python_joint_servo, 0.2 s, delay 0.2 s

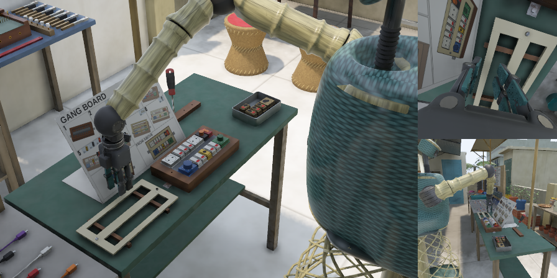R joints 114 -6 50 85 -56 -54 -9, 709 231 876, 0 0 -100, -98 18 1, 36. Torso joints 641. Base. Camera -111 1146 1905, 39 -71 -59, -88 -47 -2
arm.servo_j([1.981, -0.104, 0.870, 1.483, -0.976, -0.943, -0.158])
arm.gripper.move(0.036)
torso.move(0.641)
base.move(0.000, 0.000, 0.000)

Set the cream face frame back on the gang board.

arm.servo_j([1.965, -0.115, 0.862, 1.473, -0.989, -0.933, -0.181])
